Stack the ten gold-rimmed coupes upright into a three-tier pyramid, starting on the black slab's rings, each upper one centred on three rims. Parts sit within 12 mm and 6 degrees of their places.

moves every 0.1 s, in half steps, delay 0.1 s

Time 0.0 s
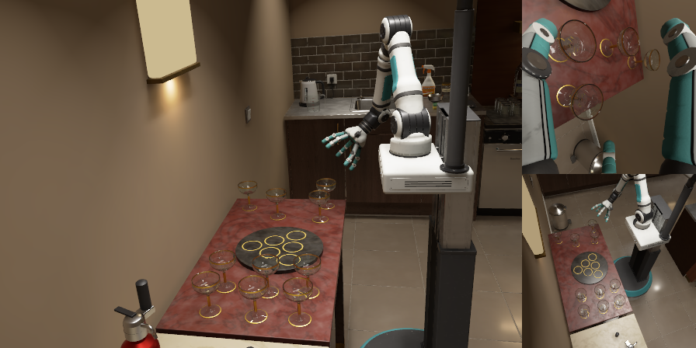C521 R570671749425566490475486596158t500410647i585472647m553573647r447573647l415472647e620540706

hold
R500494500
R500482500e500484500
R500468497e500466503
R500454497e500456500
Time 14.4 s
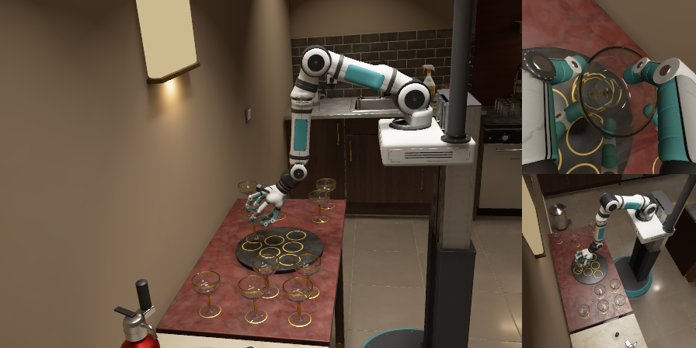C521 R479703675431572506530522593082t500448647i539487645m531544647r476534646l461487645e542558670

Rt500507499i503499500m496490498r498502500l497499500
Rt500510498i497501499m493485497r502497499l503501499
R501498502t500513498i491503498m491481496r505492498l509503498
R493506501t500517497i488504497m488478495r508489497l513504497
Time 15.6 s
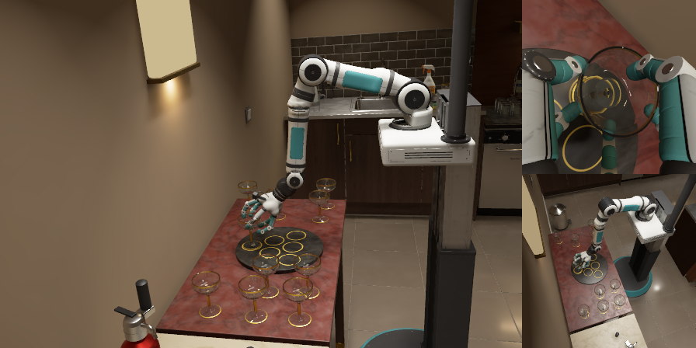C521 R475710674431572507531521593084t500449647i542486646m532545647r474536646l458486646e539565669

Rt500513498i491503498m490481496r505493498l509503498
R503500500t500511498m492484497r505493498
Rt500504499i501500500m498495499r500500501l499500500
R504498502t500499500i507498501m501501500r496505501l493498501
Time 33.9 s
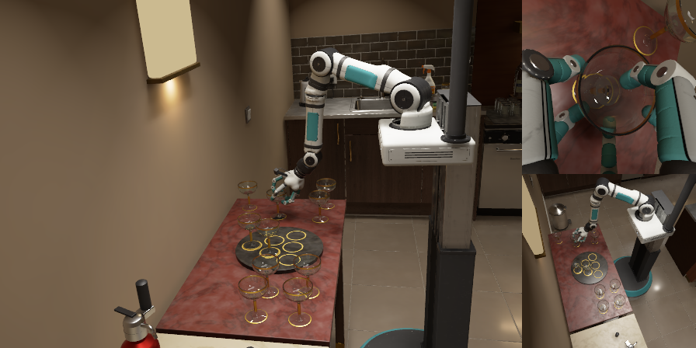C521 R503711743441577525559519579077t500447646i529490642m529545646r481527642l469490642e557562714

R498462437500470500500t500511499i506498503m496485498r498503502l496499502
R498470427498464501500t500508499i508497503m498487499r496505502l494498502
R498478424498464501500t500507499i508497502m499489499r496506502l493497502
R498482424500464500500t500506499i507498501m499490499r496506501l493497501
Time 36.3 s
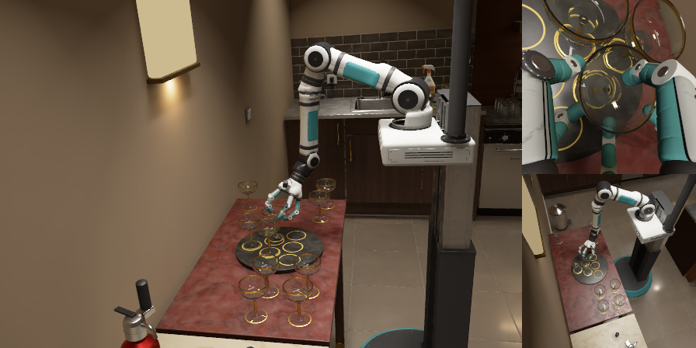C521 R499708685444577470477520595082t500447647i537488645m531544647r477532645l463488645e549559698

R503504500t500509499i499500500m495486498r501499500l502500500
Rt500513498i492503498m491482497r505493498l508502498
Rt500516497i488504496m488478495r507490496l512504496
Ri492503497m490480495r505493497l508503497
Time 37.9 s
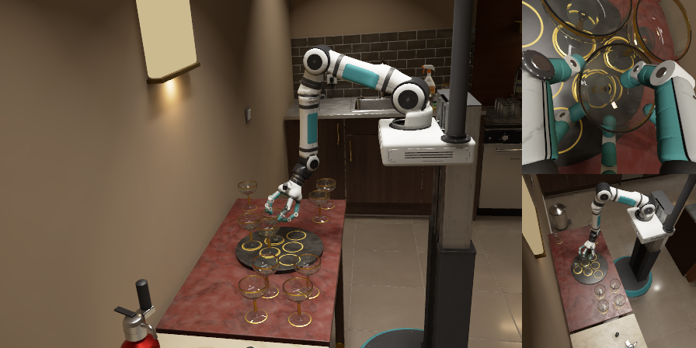C521 R499709685443577470477520595082t500446647i535488645m532544647r478530645l465489645e548560698

Rt500499500i504499500m501501500l496498500
Rt500499500i503499500r498503500l497499500
Rt500495500i506498501m503503500r497505501l494498501
Rt500491500i513496501m505506500r493511501l487496501
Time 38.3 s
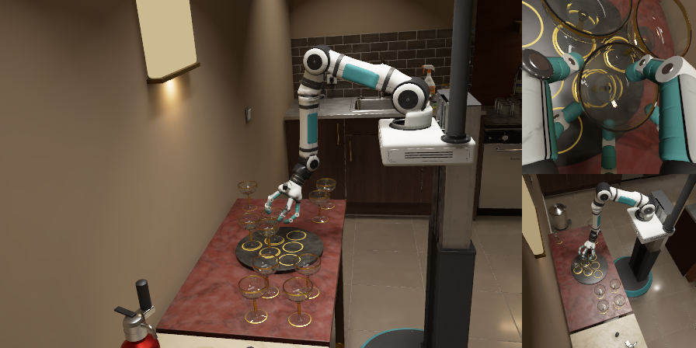C521 R499709685443577470477520595088t500444647i541487645m533546647r474535645l459487645e548560698

Rt500490500i517495501m506508500r490514501l483494501
Ri515495500m505507499r491512500l485495500
Rt500498499i509497500m502503499r494508500l491497500
Rt500501500
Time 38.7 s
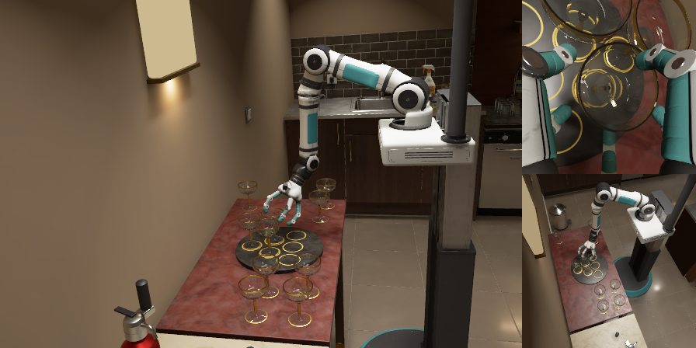C521 R499709685443577470477520595113t500434647i558481646m539553647r465549647l442481646e548560698

R507486502t500502500m499499500
R515466506500502500500t500502500m499498500l499500500
R526454497500504500500
R537454478500504500500m499499500
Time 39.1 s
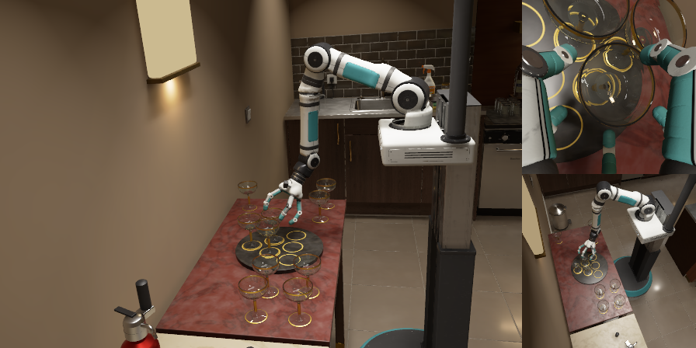C521 R501705686443577471478520595113t500436647i560480646m539553647r463552647l440480646e551554698

R547460453
R552468430
R551474413
R542478405500498500500
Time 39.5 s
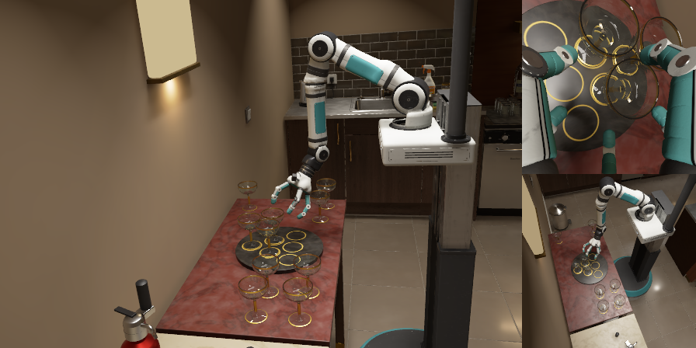C521 R511697674443577472479520596112t500436647i560480646m538552647r463552647l440480646e552546688

R534482401501496502500
R530484399498494501500
R527486399498494501500
R527488399500494500500
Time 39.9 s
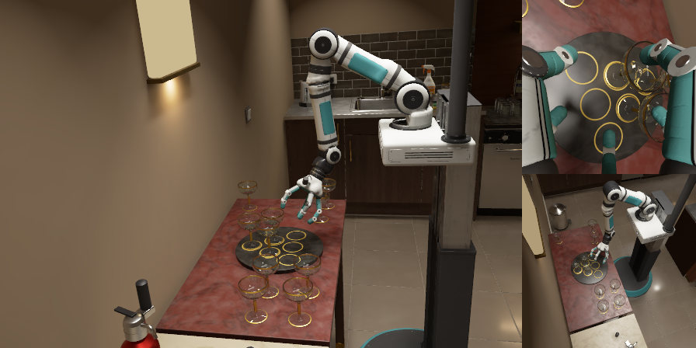C521 R518693652443577470477520595112t500436647i560480646m538552647r463552647l440480646e550543668

R527490399500494500500
R530492399498494501500
R530492399498494501500
R528492401500494500500
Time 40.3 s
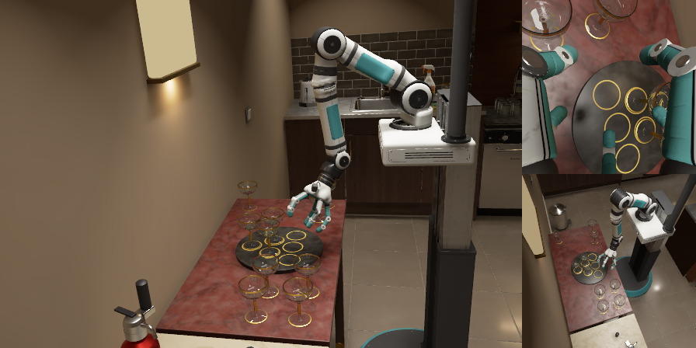C521 R524691629444577468473519594112t500436647i560480646m538552647r463552647l440480646e554541645

R528494401500494500500
R528496403498494501500
R520502420497494500500
R511510443
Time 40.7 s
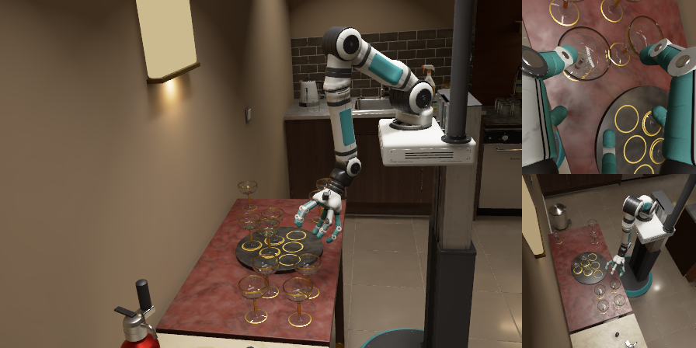C521 R529691607446577466469519593112t500436647i560480646m538552647r463552647l440480646e562541627

R503512469500498500500
R501506489
hold
hold
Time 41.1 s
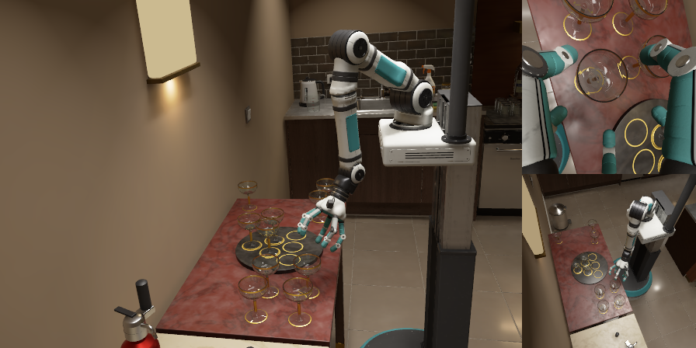C521 R530693601446577465467519593112t500436647i560480646m538552647r463552647l440480646e563543623

hold
hold
R496512495
R490530490500498500500
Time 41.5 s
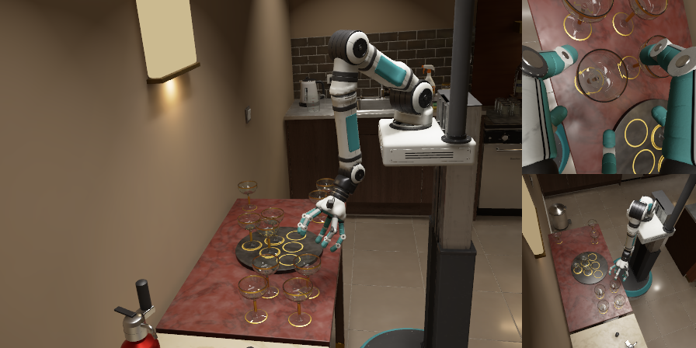C521 R529694601446577465467519592112t500436647i560480646m538552647r463552647l440480646e562544622

R486546488
R484556487
R486560488
R489558493
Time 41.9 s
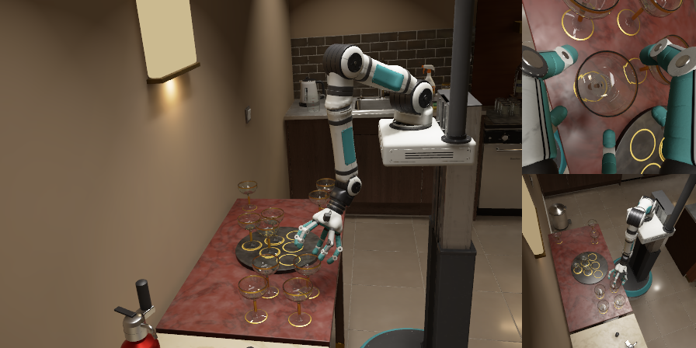C521 R526706597447577465467519592112t500436647i560480646m538552647r463552647l440480646e557556618

R495546497
R499530498
R500514500
hold
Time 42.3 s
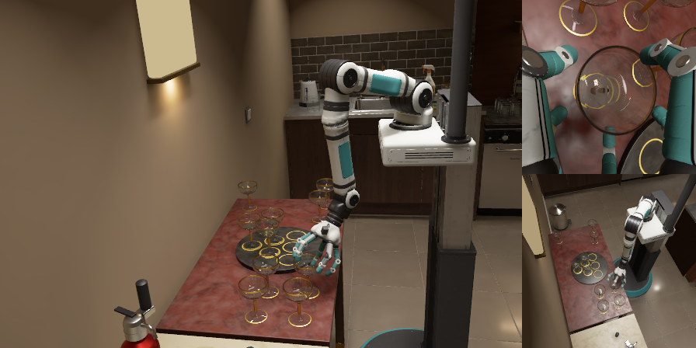C521 R525714597447577465467519592112t500436647i560480646m538552647r463552647l440480646e554564617

hold
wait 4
R502496503
hold
hold
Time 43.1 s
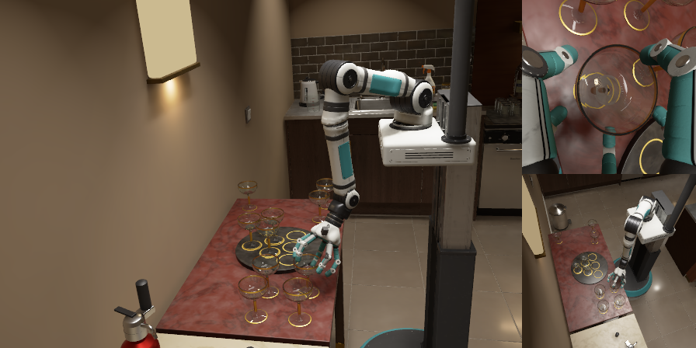C521 R524714597447577464467519592112t500436647i560480646m538552647r463552647l440480646e554564617

hold
R503498500t500503500i496501500m498497500r502497500l504501500
Rt500507500i493502500m496494500r504494500l507502500
Rt500509500i490503500m494492500r506492500l510503500
Rt500510500i489504500m493491500r506491500l511504500
Rt500510500i495502500m494492500r503496500l505502500
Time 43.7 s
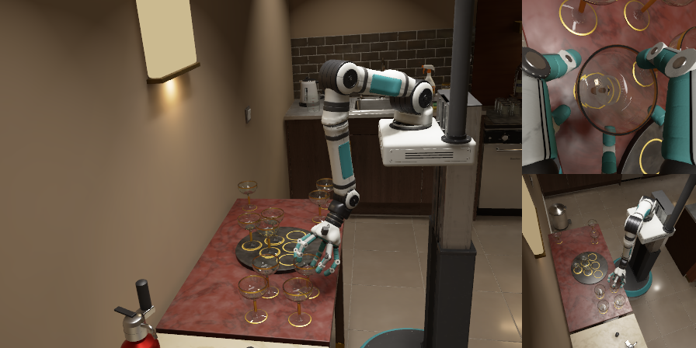C521 R525714597447577465467519592096t500444647i553483646m533546647r467545647l447483646e554564617

Rt500501500i495502500m500499500r503496500l505502500
Rt500502500m498497500
Rt500507498i490503498m493490498r506491498l510503498
Rt500513497i484505496m489484496r510486496l516505496
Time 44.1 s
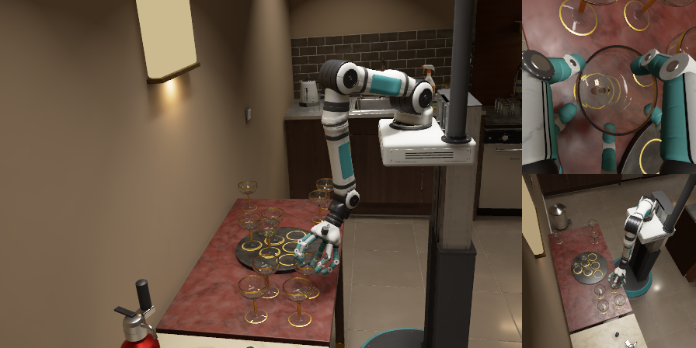C521 R525714597447577464467519592089t500446647i546485646m532544647r471540647l454485646e554564617

Rt500515497i484505496m488482496r510486496l516505496
R505488506t500517497i487504497m488480495r508489497l513504497
R510472515497504500500t500516497i494502499m490481496r504495499l506502499
R514462537497510500500t500513498i502499501m494484497r500501501l499500501
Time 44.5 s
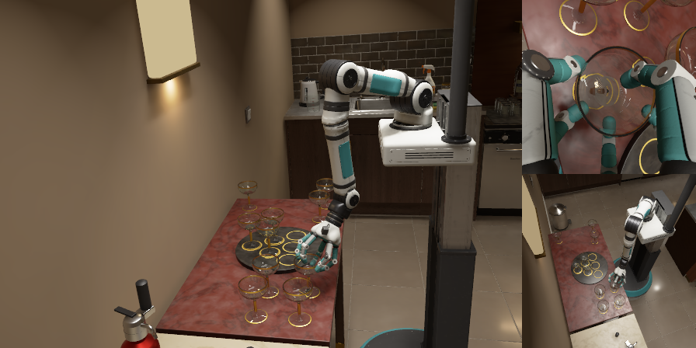C521 R525712597447577465467520592076t500448646i529491642m528543646r480527643l468490643e555561618

R518460565500518500500t500510499i508498503m496486499r497504502l496499502
R515466586500522500500t500508500i509497503m498488499r496505502l494498502
R504472594500524500500t500506499i508497502m499490499r496506501l494498501
R496478598500526503500t500505499i507498501m499491499r496505501l494498501
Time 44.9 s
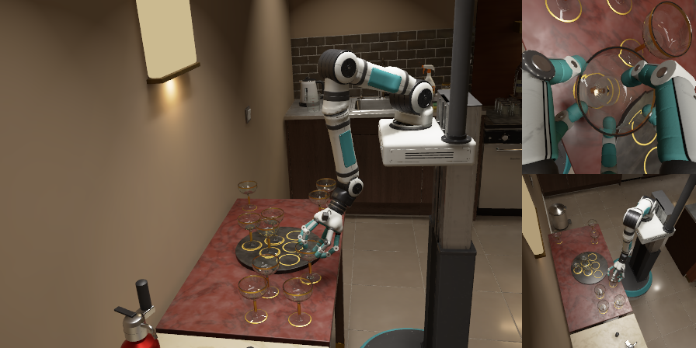C521 R528705612443577472480520596080t500448647i536488645m530544647r477531645l464489645e553555627

R495484599501526502500i505498501m499493499r497504501l495498501
R495488599500524500500t500507499i501500500m497490499r500501500l499499500
R495488599500524500500t500511498i494502498m494486497r504495498l506502498
R492488599501526502500t500516497i488504496m490480495r508489496l513504496
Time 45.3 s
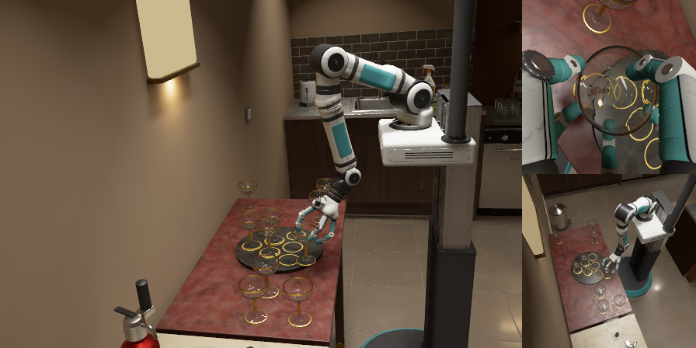C521 R526702634438577483498521598083t500447647i540487646m531543647r475535646l459487646e547553642

R492490599501526502500i488504496m489479494r508489496l512504496
R492494596500524500500i494502499m491481496r503495499l506502499
R491496594500524500500t500511498i503499502m494485497r498502501l497499501
R488502578500520500500t500509499i508497503m496487498r496505502l494498502
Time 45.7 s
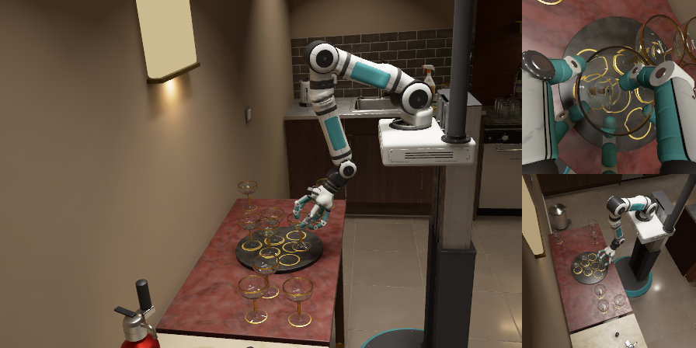C521 R523700656436577495517521596076t500448647i529491642m530543647r480528644l468490643e545552660

R488510553501514502500t500507499i509497503m498489499r496506502l493498502
R492512529501508502500t500506499i508498501m499491499r496506501l494498501
Rt500506499i506498501m499492499l495498501
R501498502t500507499i502499500m497490499r499501500l499499500
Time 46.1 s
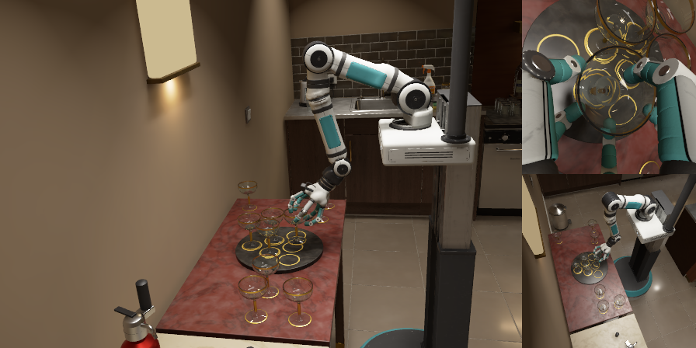C521 R520703666436576501526520594083t500447647i539488645m531543647r475534645l461487645e544554666

Rt500510498i496501499m493486497r503496499l504501499
Rt500514497i489504497m490481496r506491497l511504497
R497502502t500516497i488504497m488479495r507490497l512504497
R488510502t500514497i493502498m491481495r504495498l506502498
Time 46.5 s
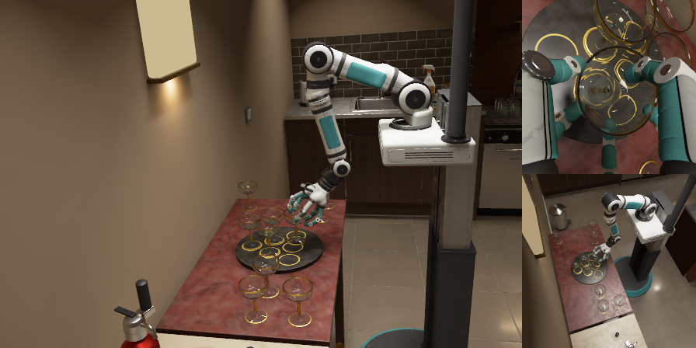C521 R520703666436576501525520595078t500448647i534489644m530543647r479529644l467489644e544555666

R483518501t500511498i502499501m494484497r499502501l498499501
R486522501t500509499i507498502m497487498r496505502l494498502
R493520501t500507499i509497503m498489499r496506502l493498502
R498516501t500506499i508498502m499491499r496506502l494498501
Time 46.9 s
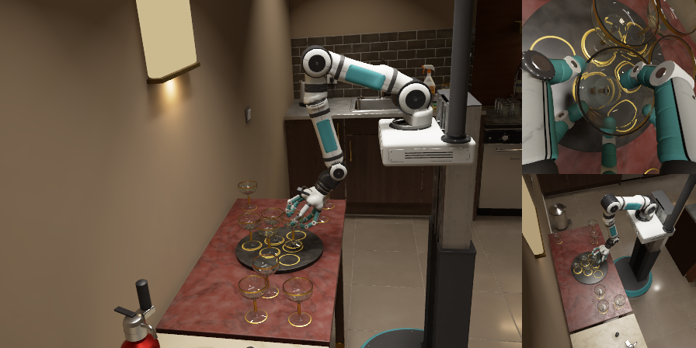C521 R517707666436576501525520595079t500448647i534489644m530543647r478531645l465488645e541559666

R502508503t500505499i506498501m498492499r497504501l495498501
R502502503t500507499i502499500m497490499r499501500l499500500
Rt500510499i496501499m494486498r503496499l504502499
R503498500t500515497i489503497m490482496r507491497l511504497
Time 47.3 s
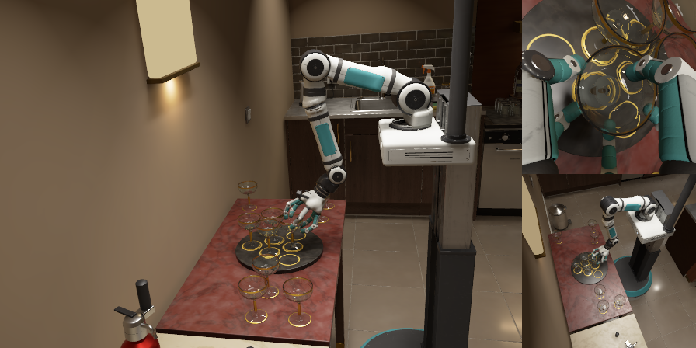C521 R516709666435576501525520595083t500447647i540487646m531543647r475535646l460487646e541561666

Rt500516497i488504497m488480495r507490497l512504497
Rt500508499i497501499m494490498r501498499l503501499
Rt500499500i508498502m501500500r496506502l493498502
Rt500499500i510497502r495507502l492497502
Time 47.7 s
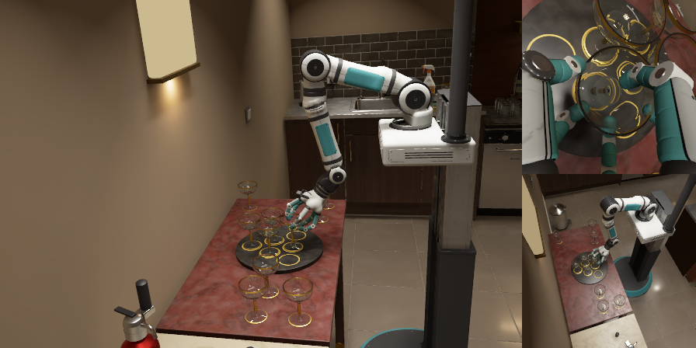C521 R516709666435576501525520595078t500448647i531490643m531543647r480528644l468490644e541561666

Rt500499500m501500500l493498501
Rt500499500i504498500m501500500r497503500
Rt500499500i503499500m501501500r498502500l497499500
Rt500495500i506498501m504504500r496505500l494498500
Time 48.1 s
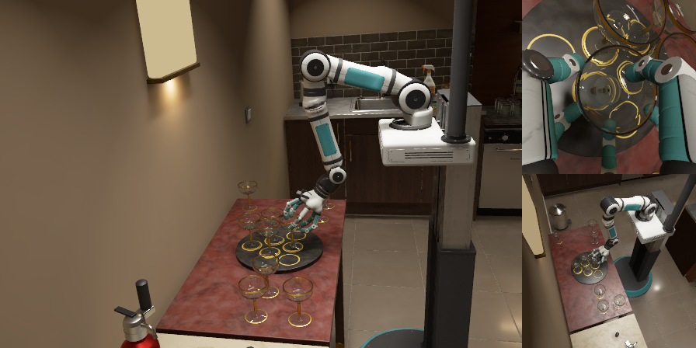C521 R516709666435576501525520595086t500445647i541487645m532544647r474535645l460487645e541561666

Rt500491500i513496501m505506500r492511501l487496501
Rt500489500i517495501m506508500r490514501l483494501
Ri515495501m505507500r491512501l485495501
Rt500498499m502504499r495508500
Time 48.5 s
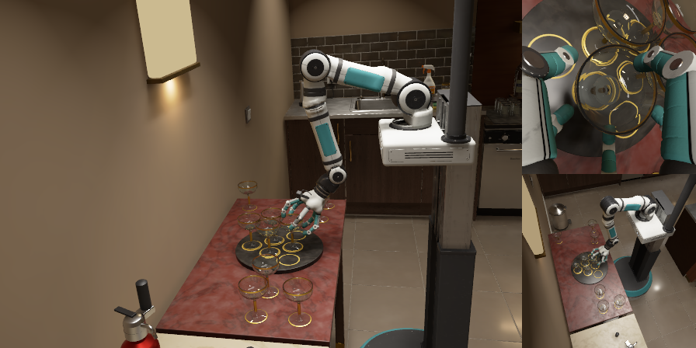C521 R516709666435576501525520595111t500434647i557482647m538552647r465548647l444482646e541561666

Rt500501500m500501500
R508488504t500502500m499499500
R518468506t500502500m499498500
R529448517500502500500
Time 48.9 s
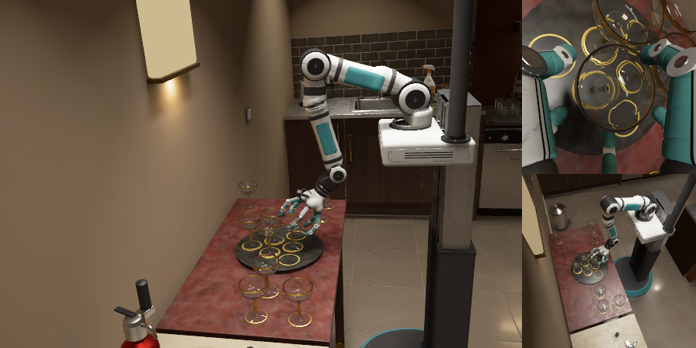C521 R518706666436576501525520595113t500435647i560480647m538553647r463552646l440481647e542558667

R537436534
R536436558498506501500
R525446580498510501500
R507462592501510502500
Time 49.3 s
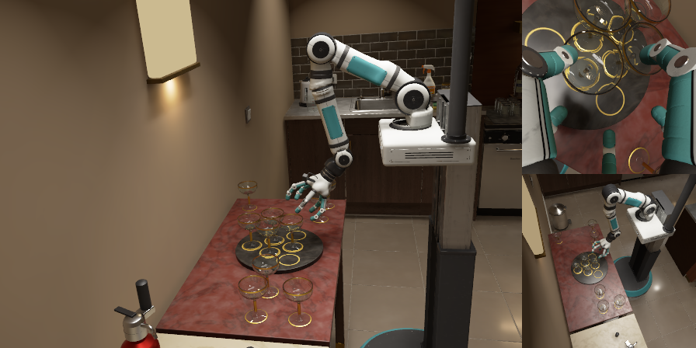C521 R525693678435576503530521593112t500436646i560480647m538552647r463552646l440481647e551545679

R491474597501512502500
R478482597501514502500
R468488595501516502500
R460492591501516502500
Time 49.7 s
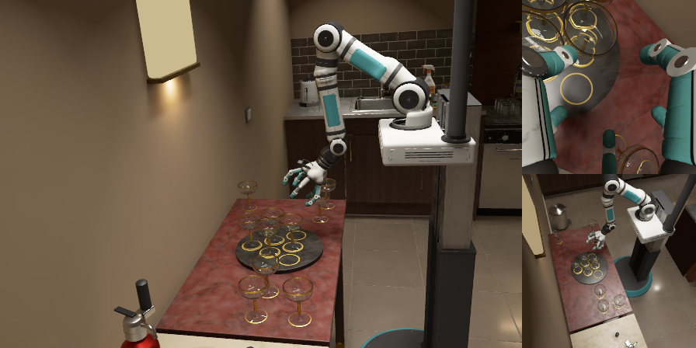C521 R520689699435575510539521590112t500436646i560480647m538552647r463552646l440481647e559540694

R455492587501516502500
R452494587501518502500
R449496587500518500500
R448496585500516500500
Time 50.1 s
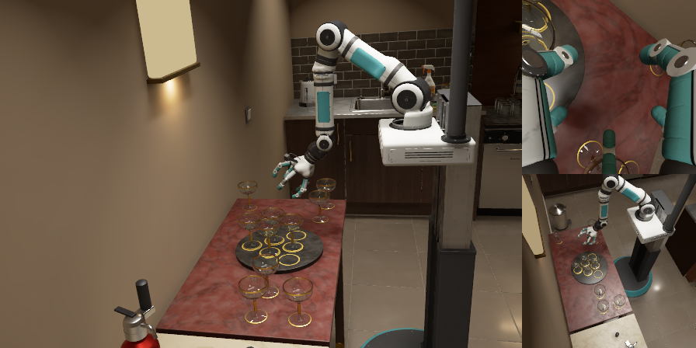C521 R508688719437575519549521584112t500436646i560480647m538552647r463552646l440481647e562540700

R449496584501516502500
R449498584501518502500
R448498585501518502500
R448498585501516502500
